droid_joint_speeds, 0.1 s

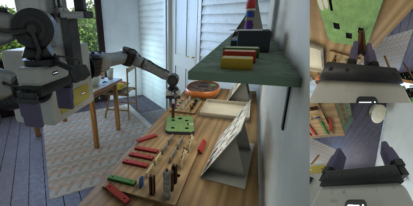R joints 16 119 3 125 124 -89 31, 312 -413 501, 0 0 -100, 0 -100 0, 94. L joints 76 88 -104 84 93 -62 -85, 364 663 135, 0 0 -100, -99 -17 0, 19. Torso joints 556. Base. Camera 664 -821 690, -26 91 -34, 96 27 -2

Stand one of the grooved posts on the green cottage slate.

[0.00, 0.00, 0.00, 0.00, 0.00, 0.00, 0.00, 0.00, -0.03, -0.02, -0.01, -0.03, 0.02, 0.04, -0.01, 1.00, 0.000, 0.000, 0.000, 0.00]
